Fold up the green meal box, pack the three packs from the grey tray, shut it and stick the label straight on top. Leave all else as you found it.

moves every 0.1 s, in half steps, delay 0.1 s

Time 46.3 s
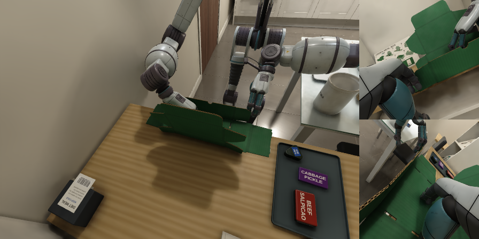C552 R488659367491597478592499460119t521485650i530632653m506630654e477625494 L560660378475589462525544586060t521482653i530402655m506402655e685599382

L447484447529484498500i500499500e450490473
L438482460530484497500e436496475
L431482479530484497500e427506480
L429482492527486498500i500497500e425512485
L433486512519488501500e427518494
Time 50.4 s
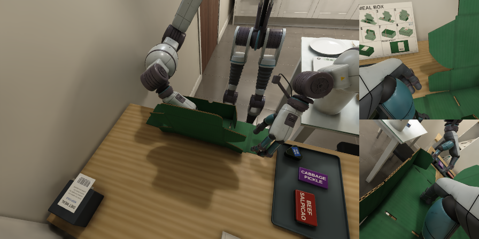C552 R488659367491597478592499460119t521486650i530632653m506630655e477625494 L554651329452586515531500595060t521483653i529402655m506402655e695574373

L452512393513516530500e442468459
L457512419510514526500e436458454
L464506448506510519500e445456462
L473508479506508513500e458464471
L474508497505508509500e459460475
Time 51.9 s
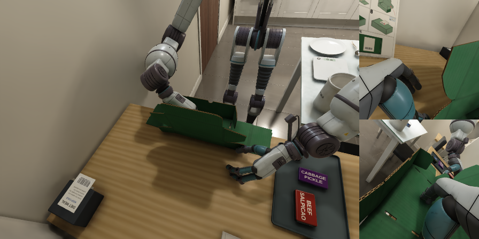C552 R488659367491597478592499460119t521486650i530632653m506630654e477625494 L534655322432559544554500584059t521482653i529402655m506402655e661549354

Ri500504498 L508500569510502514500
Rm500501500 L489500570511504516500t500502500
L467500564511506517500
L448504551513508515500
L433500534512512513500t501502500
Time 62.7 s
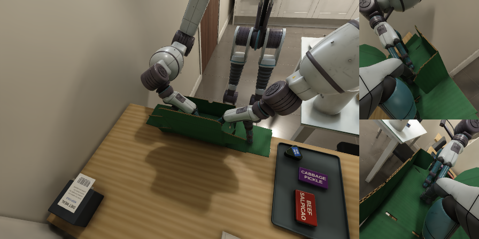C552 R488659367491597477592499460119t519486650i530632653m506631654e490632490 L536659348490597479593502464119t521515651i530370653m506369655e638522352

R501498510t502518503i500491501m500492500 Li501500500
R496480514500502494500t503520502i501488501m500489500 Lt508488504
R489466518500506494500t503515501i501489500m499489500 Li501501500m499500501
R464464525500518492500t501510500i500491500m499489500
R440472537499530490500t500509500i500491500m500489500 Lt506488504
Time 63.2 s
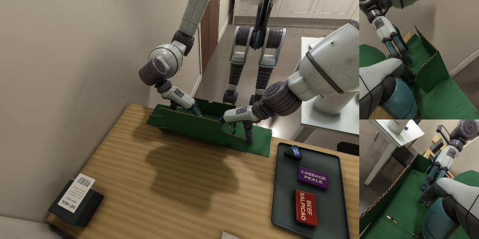C552 R486652372494597478589496455088t521507653i530616655m506616654e489633494 L536659348490597479593502464119t523515652i530371654m506369655e639522352

R418484547500538485500t500511500i500490500m500489500e504508555
R407490553499544482500t500503500i500489500m500489500e511512559 Lt505488504m499501500
R414494555496550480500t500503500i500489500m500489500e523516564
R429500556496554480500t500502500i500495500m500495500e535522569
R456508557496556480500i500496500m500496500e560530570 Lt505487504i500498500
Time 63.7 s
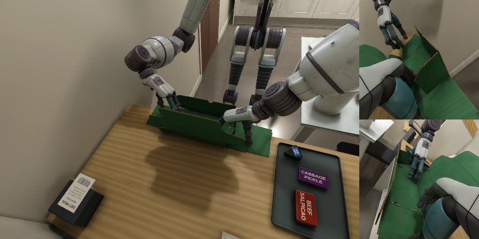C552 R466647385500597476564482425064t521516653i530600655m506600654e492636508 L535659348490597479593502464119t523515652i531371654m505370655e639522352

R481516556496556478500t500505500i500496500e583536567 Lm501500500
R500520550493556477500t500499500i500499500m500499500e602540564
R508520548493556477500t500501500i500499500m500499500e613538556 Lt505487504
R512522547494556479500t500499500 Lm501501500
R513520544494556479500e599518567 Li500502501
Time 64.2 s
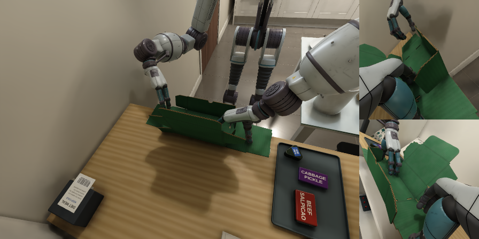C552 R465650398506595469517468407060t521518653i530598655m506598654e516644523 L536659348490597479593502464119t522513652i530368653m505369654e638522352

R514520542494556479500e571504592
R512518542494558479500e553492603 Lm501502500
R519518544490556482500e569490599 Lt504488503i500503501
R531518547486552487500e596488591 Li500503501
R551524554484540503500e602476612 Lt504488503m501502501
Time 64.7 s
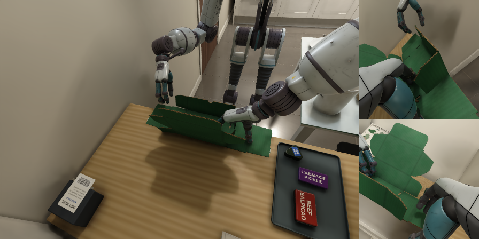C552 R470653409505591459467463413060t521518653i530598655m506598654e534643545 L536659348490597479593502464119t521515652i530369653m506370654e638522352

R569526557483524520500e587456633 Li500503501
R571530527490512522500e558464596 Lt505487504
R557534481498508509500e528490525 Lm501502501
R527526438509508495500e493520454
R499508419517510487500e457532417 Lt506487504i501503501
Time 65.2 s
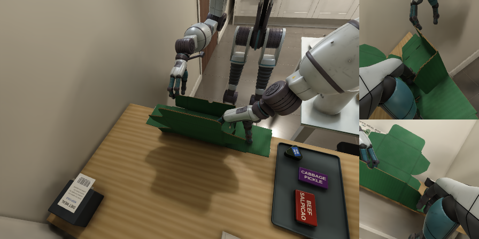C552 R483658412491588454458455421060t521518653i530598655m506598654e546639559 L536659348490597479594502465119t521514652i530369653m505370654e639522352

R492492417524514482500e439534399 Lt506487504
R501486420525518480500e433528393 Li500504502m501502501
R524480426525518478500e438522397
R538482432523516479500i500502500e439514407 L502534499
R553486447520514482500e443506434 Lt505486504
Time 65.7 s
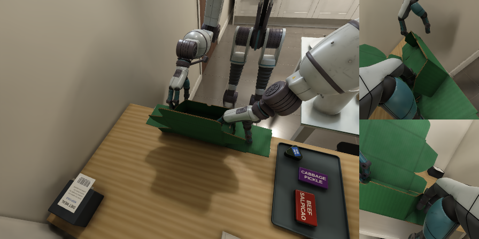C552 R486655395501596472441478422059t521518653i530597655m506598654e531646534 L536659348490597479593502464119t522514652i530371654m506370655e639522352

R562490463513510486500i500502500e447498461
R561494482507506489500i500502500e472498483
R552496493505502490500
R532500497 Lt505486503m501501500
Ri501499500
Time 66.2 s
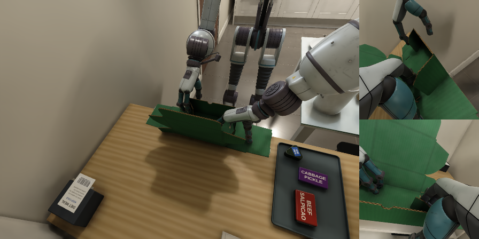C552 R500652391509597478435489424061t521518653i529600655m506598654e527646528 L536659348490597479594502465119t521515652i530371654m506370655e639522352

Lt505485503
R497504497 Lm501501501
Ri500498500 Lt505484504
hold
Ri500498500
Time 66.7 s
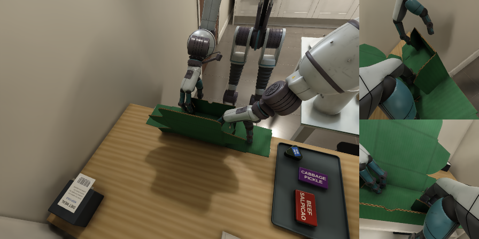C552 R500652391509597479436489424060t521518653i530599655m506598654e527646528 L536659348490597479594502465119t521515651i530370654m506370654e638522352

Ri500498500 Lt506484505
R482506495501500502500
R461510495497498505500i500498500
R438514504495494510500
R428516519491490513500 Lt506485504
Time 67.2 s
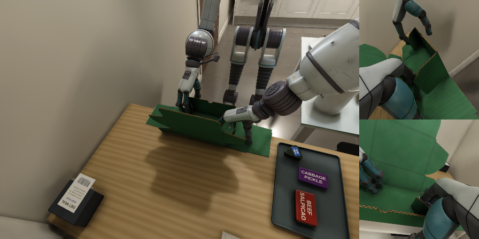C552 R494653391506597477437486423060t521518653i530598655m506598654e523645530 L536659348490597479593502465119t521514652i530370654m506369655e639522352

R434516532488490516500
R450518536486490515500i500501500
R472514525490492509500
Li500502501
R497504497
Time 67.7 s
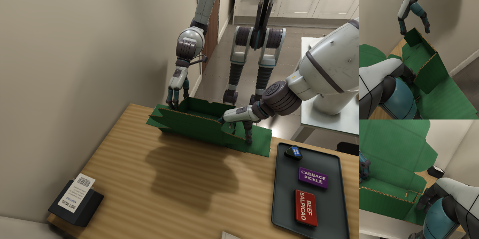C552 R483656398499595469445473421060t521518653i530598655m506598654e516640545 L536659348490597479594502465119t521514652i530370654m506370655e639522352

R498506494500500500500 Lm501501500
hold
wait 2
Li501504502
R498504492
R498506492 Lm501502501
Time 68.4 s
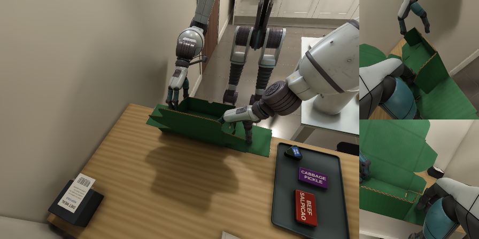C552 R483656398498595469445473421060t521518653i530598655m506598654e516640545 L536659348490597479594502465119t521513652i530369653m506369654e638521352

hold
Li500504501
Lt506485504m501502501
hold
R494504493
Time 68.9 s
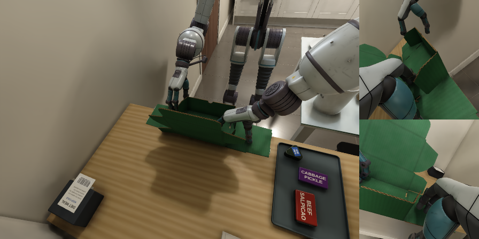C552 R483656397498595469445473421060t521518653i530598655m506598654e516640545 L536659348490597479593502465119t521514652i530371654m506370654e638522352

R477496486505502490500
R451490475510506478500
R420480461514510464500 Li501502501
R398476451520512454500
R388472437519512453500
